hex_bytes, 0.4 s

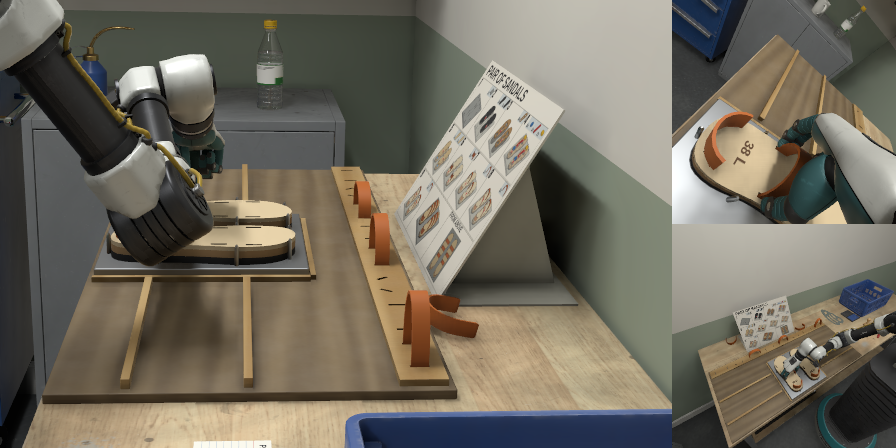R -212 456 1637, 3 100 1, -5 -1 100, 60, tips 15 7 124, 23 82 125, 7 82 125, -10 43 56, -22 42 50. Base. Camera 525, 1 29 96, 100 -3 0

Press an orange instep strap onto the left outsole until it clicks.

8087FC7D18008008005CF7D55D386981190E82781690D846800800800800800800800800800
